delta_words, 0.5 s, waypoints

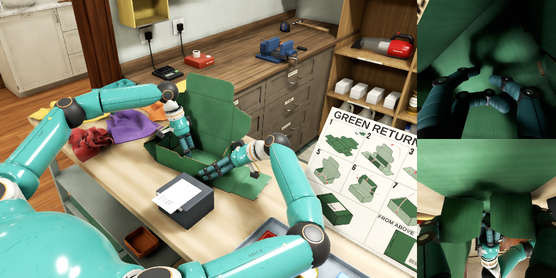R 17 656 862, -69 57 46, -55 1 -84, 126, tips 0 -82 139, 12 80 142, -12 88 139. L -77 678 931, 27 96 -12, -31 20 93, 0, tips 0 13 139, 12 -19 145, -12 22 97. Base. Camera 1555, -1 55 83, 100 2 0

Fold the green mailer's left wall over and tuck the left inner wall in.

R right 1 up 5 near 1 tipaway 1 tipleft 2 close 6t500520510i500473509m500483508 L down 13 away 1 tipaway 1 tipleft 1t500500501i500493504m500500500 B500500500
